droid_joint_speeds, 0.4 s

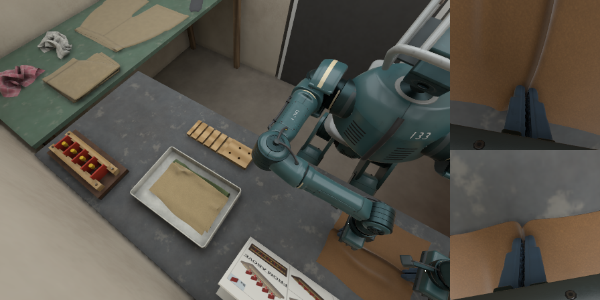R joints 96 4 -99 101 -86 80 6, 351 66 814, 1 1 -100, -100 0 -1, 3. L joints 98 67 -104 127 89 -83 -31, 356 263 813, 0 0 -100, -100 0 0, 3. Torso joints 266. Base. Camera 645 -152 1576, -38 -31 -87, -57 82 -4

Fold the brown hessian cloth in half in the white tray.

[0.02, 0.00, 0.02, 0.00, 0.03, 0.03, 0.00, 0.95, 0.03, 0.01, 0.03, 0.01, 0.04, -0.04, 0.00, 0.95, 0.000, 0.000, 0.000, 0.000]
